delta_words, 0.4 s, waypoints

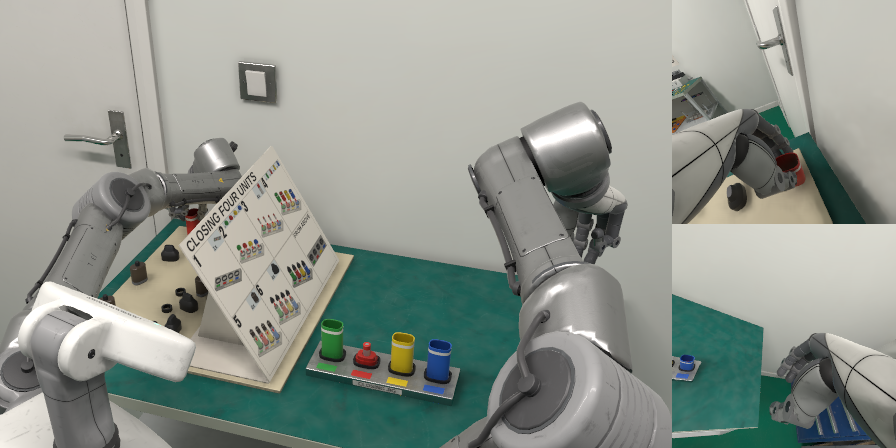R 307 548 843, 0 100 0, 68 0 74, 39, tips 14 23 134, 25 78 135, 6 78 135, -11 43 72. L -333 891 1577, 8 95 30, 96 0 -27, 23, tips 15 -31 134, 26 -69 136, 7 -71 135, -11 -43 71. Base. Camera 959, 0 50 86, 100 0 0

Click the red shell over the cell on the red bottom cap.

R right 0 open 1t500500500i500500500m500500500r500500500 L right 3 up 74 near 6 cw 10 close 17t503468488i497515495m499514494r500500494 B500500500
